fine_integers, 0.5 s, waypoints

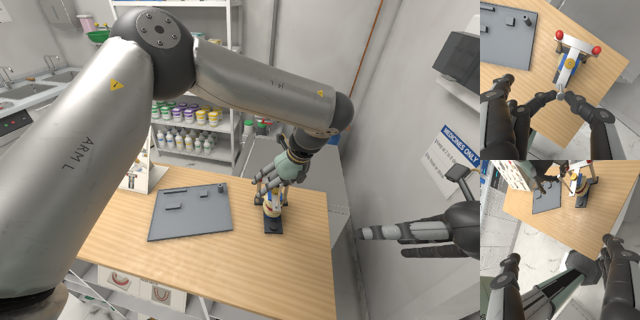R 392 -187 364, 20 64 -74, 42 -74 -52, 126, tips 0 -75 145, 23 74 147, 0 74 147, -23 74 147. L 599 4 248, 25 18 -95, 49 -87 -4, 9, tips 0 15 144, 23 -78 145, 0 -11 146, -23 -79 145. Base. Camera 138 18 695, 76 19 -62, 24 -97 0
39243,-18658,36440,-24147,-4532,-4419,12610,0,-7532,14508,2303,7365,14673,0,7365,14673,-2303,7365,14673,59894,445,24821,-29012,-7472,-4413,888,0,1521,14419,2303,-7767,14503,0,-1137,14579,-2303,-7890,14496,0,0,0

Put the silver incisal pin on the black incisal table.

39259,-18662,36429,-24156,-4532,-4416,12610,0,-7529,14510,2303,7360,14675,0,7361,14675,-2303,7361,14675,59909,487,20297,-28975,-7570,-4411,0,0,143,13862,2303,-7731,14518,0,995,13528,-2303,-7854,14513,-52,17,0
